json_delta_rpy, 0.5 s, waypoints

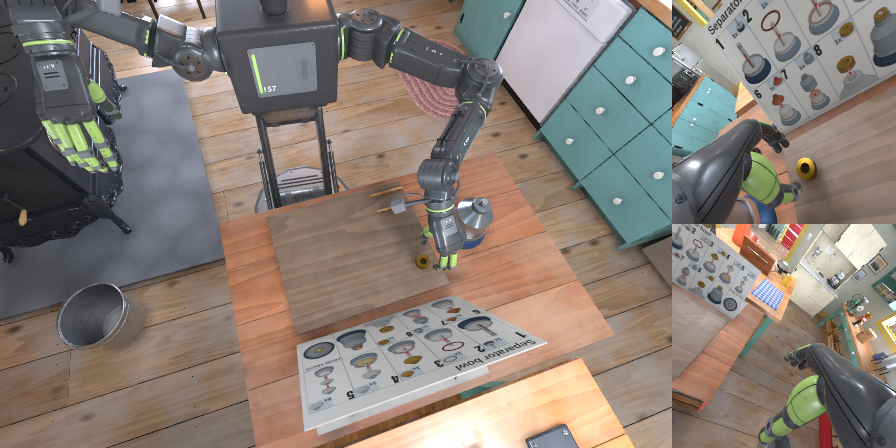R 370 -326 382, 0 0 -100, 100 0 0, 96, tips 15 -12 123, 21 106 124, 4 106 125, -13 107 122, -28 104 102. L 589 285 78, 0 0 -100, -97 -25 0, 53, tips 15 -12 124, 24 -81 125, 6 -80 125, -10 -41 66, -22 -39 59. Base. Camera 825 -19 827, -43 10 -90, 19 98 1

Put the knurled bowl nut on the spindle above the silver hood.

{"right": {"position": {"x": -0.5, "y": 0.3, "z": 0.2}, "rotation": {"roll": 0.0, "pitch": -0.1, "yaw": 0.0}}, "left": {"position": {"x": 2.7, "y": -5.5, "z": -35.2}, "rotation": {"roll": -0.3, "pitch": -0.1, "yaw": 4.5}, "grip": 0.56, "thumb": {"thumb_x": 0.0, "thumb_y": -0.1, "thumb_z": 0.0}, "index": {"index_x": 0.0, "index_y": -0.5, "index_z": -0.2}, "middle": {"middle_x": 0.0, "middle_y": -0.4, "middle_z": 0.0}, "ring": {"ring_x": 0.0, "ring_y": -0.1, "ring_z": -0.4}, "little": {"little_x": 0.5, "little_y": 0.2, "little_z": 0.1}}, "base": {"forward": -0.1, "left": 0.1, "turn_left": 0.0}}
